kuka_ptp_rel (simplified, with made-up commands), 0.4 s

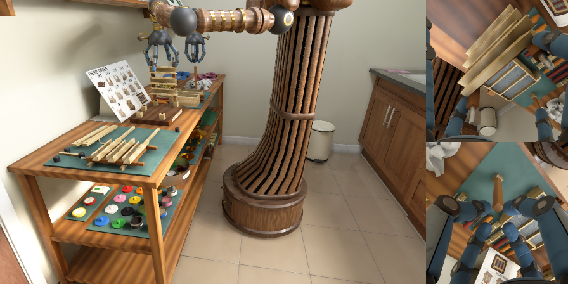R joints 78 85 -83 134 91 -98 -23, 484 -359 1048, 1 0 -100, 21 98 0, 32, tips 0 -26 179, 25 0 179, 0 26 179, -25 0 179. L joints 27 88 -81 100 92 -94 -120, 660 1 1079, -1 -10 -99, 97 -23 1, 134, tips 0 77 179, 123 0 175, 0 -77 179, -116 0 177. Torso joints 329. Base. Camera 427 1475 1302, -3 -90 -44, -100 4 0

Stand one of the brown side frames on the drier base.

R: GRIP(31.5)
L: PTP_REL {A1 -0.29, A2 -0.02, A3 0.00, A4 -0.05, A5 -0.05, A6 0.01, A7 0.24}
L: GRIP(119.7)
